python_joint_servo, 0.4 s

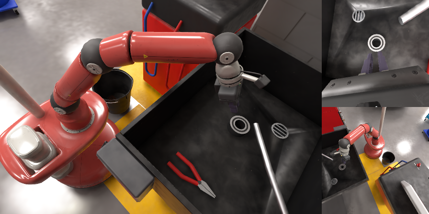R joints 57 29 3 51 -9 72 -164, 410 -553 822, 16 -44 -88, -94 -34 0, 16. Torso joints 177. Camera -9 -565 1331, 41 30 -86, 68 -73 7
arm.servo_j([0.991, 0.508, 0.050, 0.895, -0.160, 1.264, -2.865])
arm.gripper.move(0.016)
torso.move(0.177)

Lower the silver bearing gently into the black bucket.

arm.servo_j([1.015, 0.546, 0.054, 0.923, -0.147, 1.198, -2.885])
